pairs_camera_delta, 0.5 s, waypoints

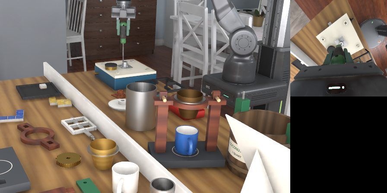R -104 -303 1943, -4 94 35, 100 4 1, 33. Base. Camera 1403, 4 -94 -34

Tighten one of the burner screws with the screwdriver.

position x=+3 y=+2 z=+4 rotation rx=-2.7 ry=+63.8 rz=+23.5 grip=-32 | base forward=+0 left=+0 turn_left=+0.0
